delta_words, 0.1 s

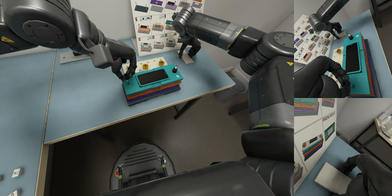R 254 385 515, 0 100 1, 95 0 30, 50, tips 15 12 124, 24 77 125, 6 77 125, -10 42 58, -22 41 53. L -60 266 238, 0 100 0, -70 0 -71, 13, tips 15 -31 125, 24 -59 126, 6 -59 126, -10 -41 58, -22 -41 53. Base. Camera 399, 4 87 48, 100 -5 0

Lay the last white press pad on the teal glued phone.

R right 1 down 2 tipaway 0 close 15t501509499i500498500m500497499r500500500l501499501 L down 6 close 13t500491497i500504499m499504499r500499500l501501501 B500500500
